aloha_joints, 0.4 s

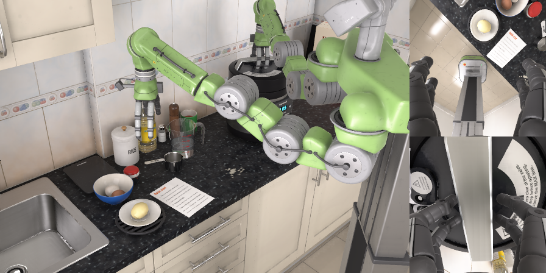R joints 74 69 28 18 119 149 -55, 258 -795 1252, 1 -3 -100, -18 98 -3, 56, tips 18 -36 146, 18 36 147, -18 35 146, -18 -36 147. L joints -25 88 20 7 115 153 -129, 634 -67 1337, 0 0 -100, 0 -100 0, 126, tips 18 74 147, 18 -74 147, -18 -74 147, -18 74 147. Torso joints 830. Camera 389 1146 2022, 5 -86 -51, -100 -6 1
[-0.441, 1.532, 0.349, 0.122, 2.016, 2.675, -2.256, 1.00, 0.018, 0.074, 0.147, 0.018, -0.074, 0.147, -0.018, -0.074, 0.147, -0.018, 0.074, 0.147, 1.287, 1.198, 0.489, 0.322, 2.076, 2.608, -0.962, 0.44, 0.018, -0.036, 0.146, 0.018, 0.036, 0.147, -0.018, 0.035, 0.146, -0.018, -0.036, 0.147, 0.830]

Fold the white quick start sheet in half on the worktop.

[-0.440, 1.536, 0.347, 0.121, 2.016, 2.675, -2.257, 1.00, 0.018, 0.074, 0.147, 0.018, -0.074, 0.147, -0.018, -0.074, 0.147, -0.018, 0.074, 0.147, 1.272, 1.294, 0.528, 0.207, 2.045, 2.642, -0.985, 0.39, 0.018, -0.031, 0.146, 0.018, 0.030, 0.147, -0.018, 0.030, 0.146, -0.018, -0.031, 0.147, 0.829]
